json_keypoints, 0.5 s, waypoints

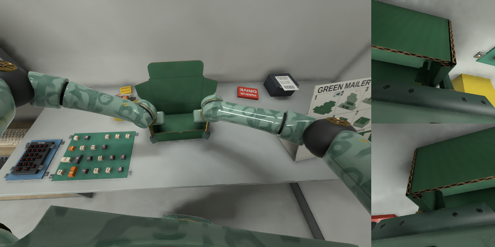R 561 -33 19, 45 8 -89, -20 98 -1, 10. L 519 192 28, 49 8 -87, -17 98 -1, 26. Base. Head 6 54. Camera 142 8 559, 58 6 -81, 11 -99 0
{"right": {"points": [506.3, -43.0, 125.7, 563.6, -47.4, 19.3, 557.8, -18.3, 19.1]}, "left": {"points": [459.6, 182.1, 131.6, 514.8, 214.7, 27.5, 522.8, 169.0, 27.8]}, "base": [0.0, 0.0, 0.000], "head": [0.105, 0.944]}

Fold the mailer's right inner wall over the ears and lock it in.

{"right": {"points": [505.8, -43.1, 125.4, 563.7, -46.6, 19.4, 558.2, -19.0, 19.2]}, "left": {"points": [458.8, 182.0, 132.2, 514.0, 214.6, 28.1, 522.0, 168.9, 28.4]}, "base": [-0.1, -0.1, 0.000]}
